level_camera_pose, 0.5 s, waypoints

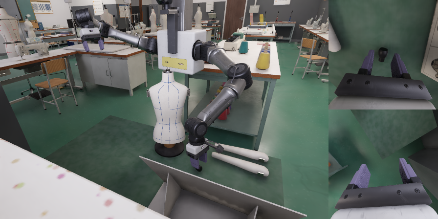R -395 164 1080, 22 94 -27, -75 -1 -66, 74. L 140 596 630, 11 99 -12, -74 0 -68, 44. Base. Camera 647, -1 46 89, 100 3 0
R401541520522594473425499434074 L535649408511599488426500432044 B500500500

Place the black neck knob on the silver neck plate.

L535657407511599488426500433044
